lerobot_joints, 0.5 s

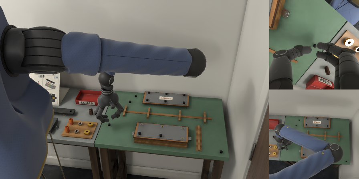R joints 52 63 -83 124 -75 -29 34, 486 -345 876, 1 1 -100, -37 93 1, 14, tips 0 -19 159, 15 17 160, -15 17 160. Torso joints 901. Base. Camera -704 -554 1909, 82 5 -57, 4 -100 -3
{"j1.pos": 52.2, "j2.pos": 63.2, "j3.pos": -82.6, "j4.pos": 123.8, "j5.pos": -75.4, "j6.pos": -28.7, "j7.pos": 33.8, "grip.pos": 9, "thumb_x.pos": 0.0, "thumb_y.pos": -18.8, "thumb_z.pos": 158.8, "index_x.pos": 15.2, "index_y.pos": 17.3, "index_z.pos": 160.2, "middle_x.pos": -15.2, "middle_y.pos": 17.4, "middle_z.pos": 159.9, "t1.pos": 901.2, "forward.pos": 0.0, "left.pos": 0.0, "turn_left.pos": 0.0}

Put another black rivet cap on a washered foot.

{"j1.pos": 53.5, "j2.pos": 62.4, "j3.pos": -84.1, "j4.pos": 123.6, "j5.pos": -75.3, "j6.pos": -28.5, "j7.pos": 33.7, "grip.pos": 9, "thumb_x.pos": 0.0, "thumb_y.pos": -18.7, "thumb_z.pos": 158.9, "index_x.pos": 15.2, "index_y.pos": 17.0, "index_z.pos": 160.3, "middle_x.pos": -15.2, "middle_y.pos": 17.4, "middle_z.pos": 159.8, "t1.pos": 901.4, "forward.pos": 0.0, "left.pos": 0.0, "turn_left.pos": 0.0}
